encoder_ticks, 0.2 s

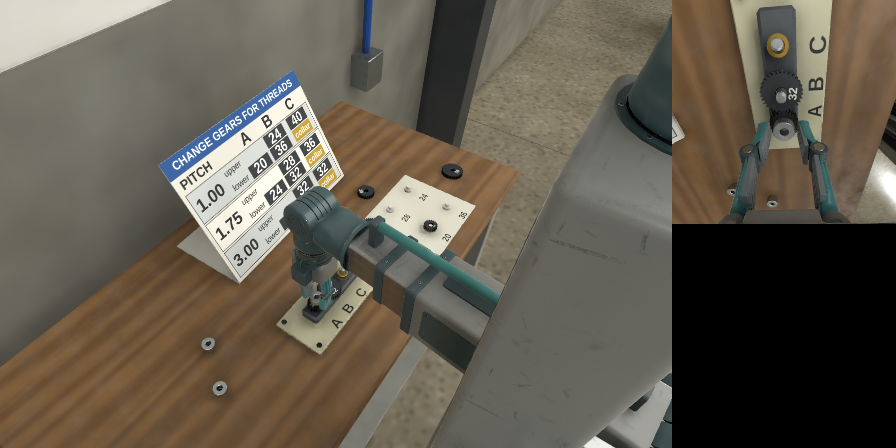R joints -82 89 36 39 0 -89 84, 124 530 69, 0 0 -100, -3 -100 0, 33. Torso joints 680. Camera -281 200 833, 56 39 -73, 58 -82 1
1114,3055,36,39,2048,1041,2999,33,680

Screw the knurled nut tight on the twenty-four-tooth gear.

1114,3055,36,39,2048,1041,2532,33,680
